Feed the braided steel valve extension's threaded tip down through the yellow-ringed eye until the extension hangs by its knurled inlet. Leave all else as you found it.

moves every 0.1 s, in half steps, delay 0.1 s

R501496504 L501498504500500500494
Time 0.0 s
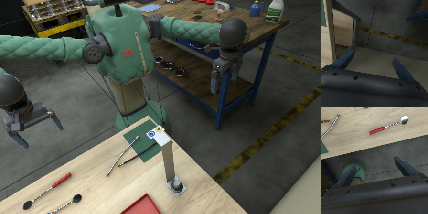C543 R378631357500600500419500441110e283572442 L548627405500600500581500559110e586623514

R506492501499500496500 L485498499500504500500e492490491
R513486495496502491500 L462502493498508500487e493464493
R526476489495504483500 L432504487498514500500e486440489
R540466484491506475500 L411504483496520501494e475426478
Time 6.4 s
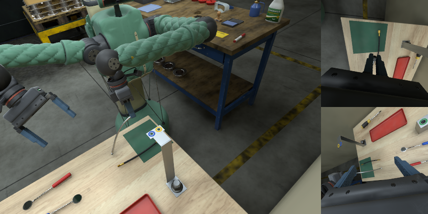C543 R411606342560576476425543449110e282583436 L456629379523594475535468412009e537590477

L507414495493526473500
L507416495495528473500
L507416495495528473500
L509418492493526473500
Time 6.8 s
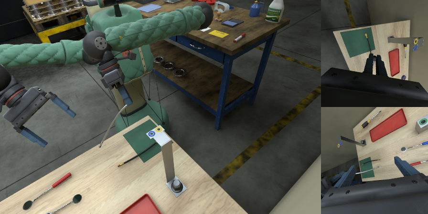C543 R411606342560576476425543449110e282583436 L458611377536587466509460409009e532577480

L510420490493526473500e472448512
L510422490493526473500
L510420490492526471500
L512426489493526473500
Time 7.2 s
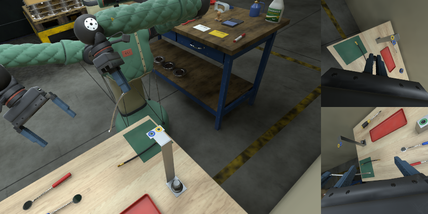C543 R411606342560576476425543449110e282583436 L460595374545577454483457412009e529565485

L512430487493526473500
L514432487493528473500
L513434485493528473500e489470514
L515436485493526473500
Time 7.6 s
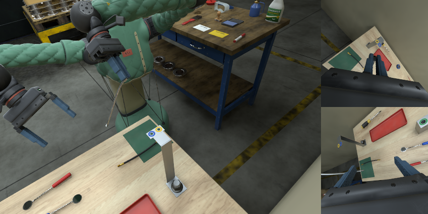C543 R411606342560576476425543449110e282583436 L463581370548565441457459419009e528557490

L515438483493526473500
L517444480495528473500
L517446480495528473500
L519448480493528473500
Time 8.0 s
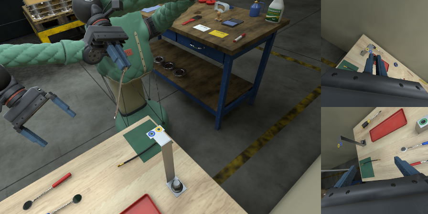C543 R411606342560576476425543449110e282583436 L465571366548554431437466430009e529553493

L518454478493526473500
L520458476493526473500
L520462476493526473500e509498506
L523464473493528473500e514500507
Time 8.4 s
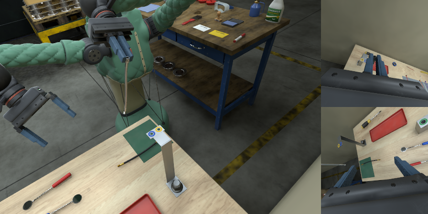C543 R411606342560576476425543449110e282583436 L470561360542540419417480447009e533549498

L521468473493528473500
L525474473493528473500
L525478471493526473500
L526484468493526473500
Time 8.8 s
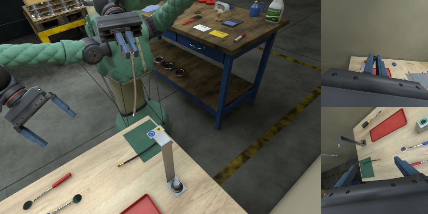C543 R411606342560576476425543449110e282583436 L475556353532528409406496466009e538550501

L526488468493526475500
L525490471493524477500
L520492476496520480500
L517496480497516484500
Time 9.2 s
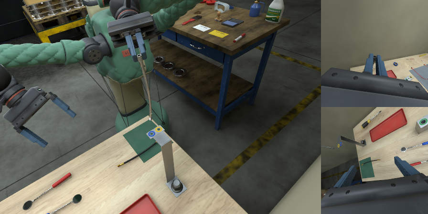C543 R411606342560576476425543449110e282583436 L480554346520520404402512482009e543553502

L515498485495514487500
L512500489496510491500
L509498494499506494500
L504496499499504496500
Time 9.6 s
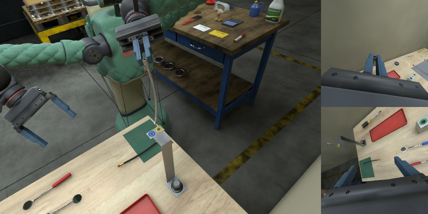C543 R411606342560576476425543449110e282583436 L483555342514518403402519489009e545555502

hold
hold
hold
hold
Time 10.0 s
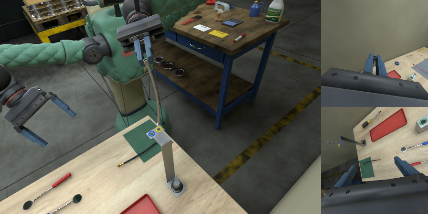C543 R411606342560576476425543449110e282583436 L483555342513517402402520490009e545555502

hold
L499496504
hold
L499496504
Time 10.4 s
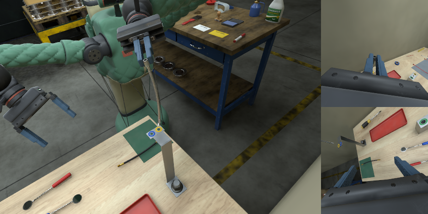C543 R411606342560576476425543449110e282583436 L483555342513517402402519490009e545555502

hold
hold
L501498504
L499500506
L497504507
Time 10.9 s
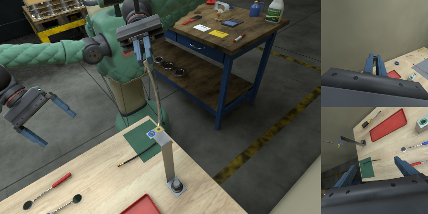C543 R411606342560576476425543449110e282583436 L482555343513517402402519490009e545555502

L498508509
L496512509
L496514509
L498514509
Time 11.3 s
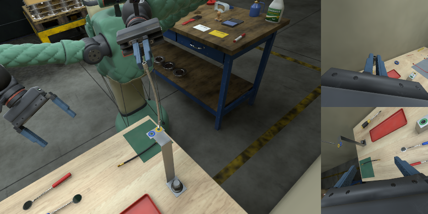C543 R411606342560576476425543449110e282583436 L481558344513517402402520490009e546556502

L499510506
L501504504
L501502504
hold
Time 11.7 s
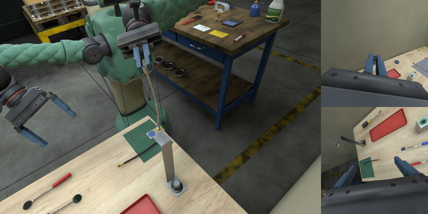C543 R411606342560576476425543449110e282583436 L481560344513517402402519490009e547557502

hold
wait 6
L499498506
hold
L499500506
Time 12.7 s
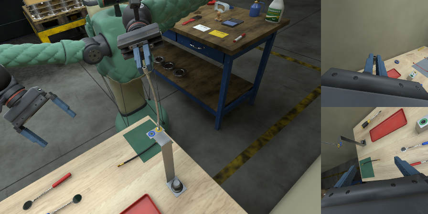C543 R411606342560576476425543449110e282583436 L481561344513517402402519490009e547557502

L501500506
L501502506
L501502504
L498506502
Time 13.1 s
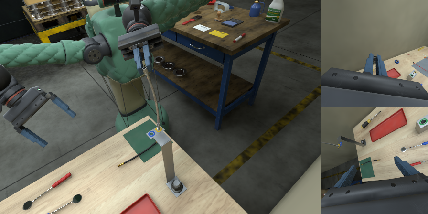C543 R411606342560576476425543449110e282583436 L481562344513517402402520490009e547557502

L496508503e487508484
L496510503
L496510503
L498512502
